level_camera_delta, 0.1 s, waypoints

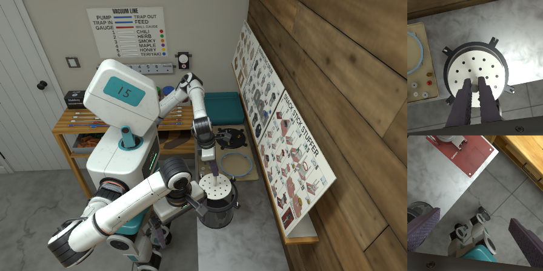R -67 702 378, 0 100 0, -81 0 -58, 128. L 46 824 710, 21 98 -1, -1 0 -100, 13. Base. Camera 1997, 0 66 75, 100 1 0

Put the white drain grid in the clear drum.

R500500500501499500500 L507536501501500500488 B500500500
